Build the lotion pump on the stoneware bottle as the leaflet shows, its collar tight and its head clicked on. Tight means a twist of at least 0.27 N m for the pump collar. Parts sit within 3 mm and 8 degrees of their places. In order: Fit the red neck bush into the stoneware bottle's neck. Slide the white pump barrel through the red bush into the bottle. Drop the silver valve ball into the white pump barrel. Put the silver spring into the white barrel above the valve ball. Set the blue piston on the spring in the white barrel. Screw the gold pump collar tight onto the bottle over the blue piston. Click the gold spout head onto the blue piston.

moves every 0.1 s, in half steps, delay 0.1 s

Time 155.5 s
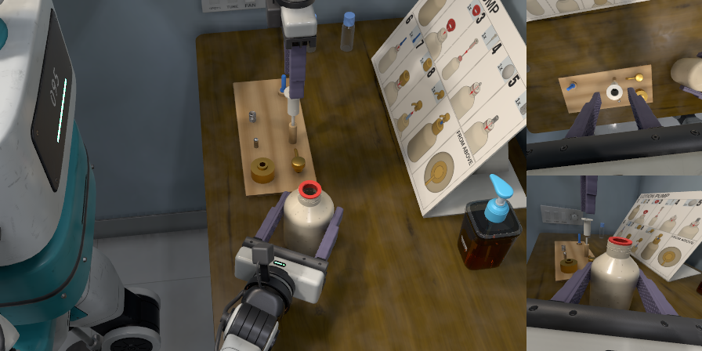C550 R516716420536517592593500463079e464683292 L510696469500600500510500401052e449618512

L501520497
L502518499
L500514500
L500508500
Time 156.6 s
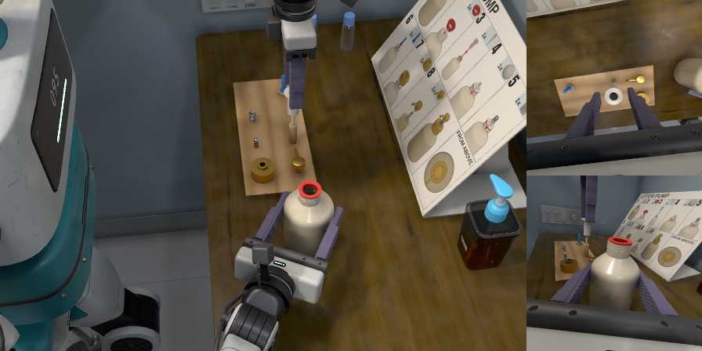C550 R516716420536517592593500463079e464683292 L510701469500600500510500401052e450620512

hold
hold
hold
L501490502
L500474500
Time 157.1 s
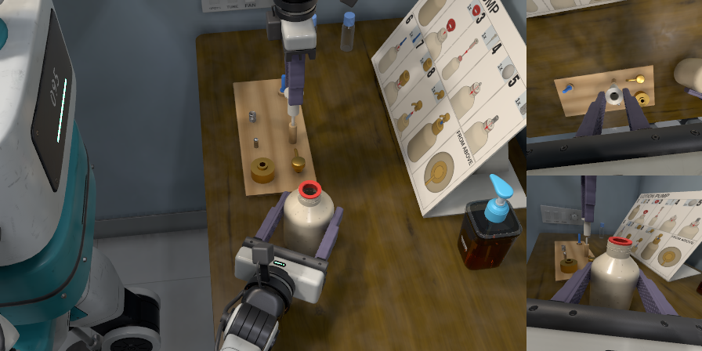C550 R516716420536517592593500463079e464683292 L510701469500600500510500401034e450620512

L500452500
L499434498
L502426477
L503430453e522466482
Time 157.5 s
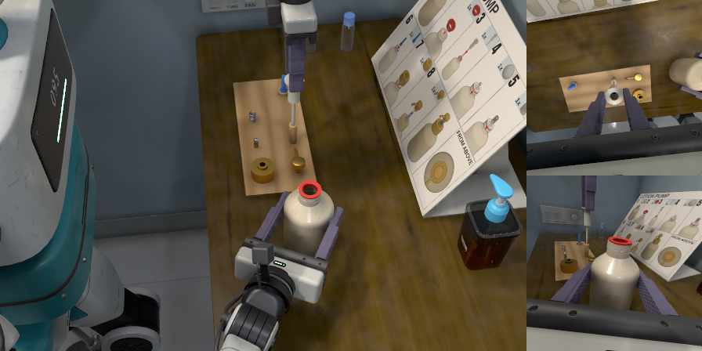C550 R516716420536517592593500463079e464683292 L510691469500600500510500401034e449617512

L506440432e538464469
L507450418e547466460
L507456413
L509456412
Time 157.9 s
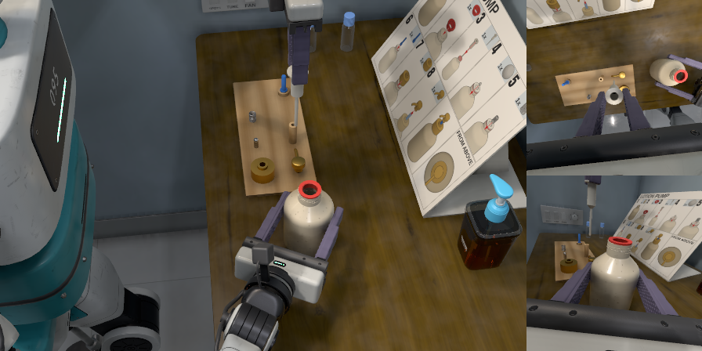C550 R516716420536517592593500463079e464682292 L511678455500600501510501401034e456610506

L506458411
L506460411
L508462410
L508468410e539472435
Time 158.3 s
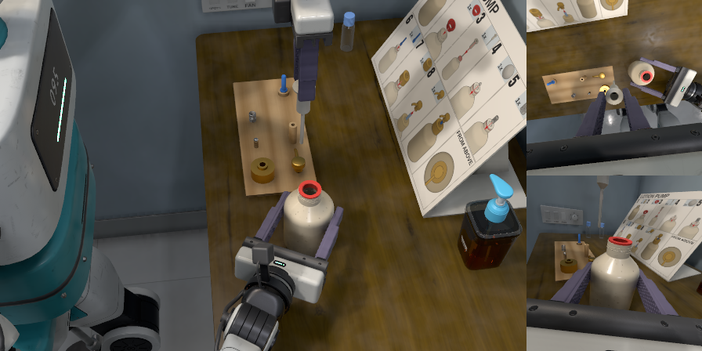C550 R516716420536517592593500463079e464682292 L512669436500600501510501401034e466604495

L506484416
L506498425
L504512451
L502516479
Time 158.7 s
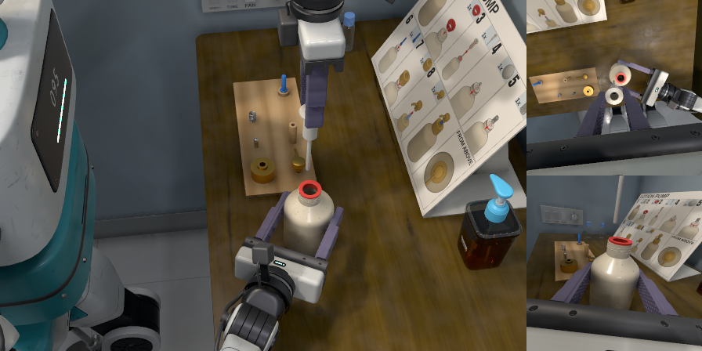C550 R516716420536517592593500463079e464683292 L514665417500600501510501401034e475600481

L502512495
hold
hold
hold
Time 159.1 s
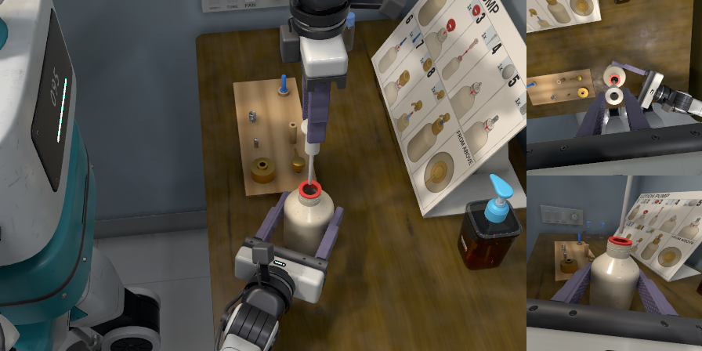C550 R516716420536517592593500463079e464683292 L514667414500600500510500401034e476601479

L500502500
L502508499
L501520497
L500534500
L500554500
